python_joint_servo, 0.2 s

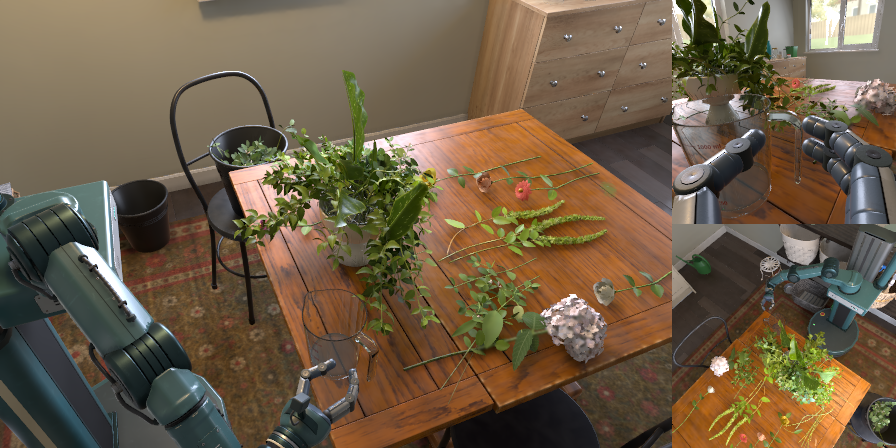R joints 73 -9 103 31 -93 -99 136, 467 -376 147, 82 56 7, 57 -82 0, 26, tips 0 -21 122, 10 20 123, -10 20 123. Torso joints 686. Camera 300 -785 858, 27 70 -66, 93 -36 0
arm.servo_j([1.281, -0.165, 1.789, 0.544, -1.620, -1.725, 2.377])
arm.gripper.move(0.026)
arm.move_thumb(0.000, -0.021, 0.122)
arm.move_index(0.010, 0.020, 0.123)
arm.move_middle(-0.010, 0.020, 0.123)
torso.move(0.686)

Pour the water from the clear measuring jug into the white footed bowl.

arm.servo_j([1.296, -0.186, 1.743, 0.611, -1.620, -1.720, 2.356])
arm.gripper.move(0.027)
arm.move_thumb(0.000, -0.021, 0.121)
torso.move(0.658)
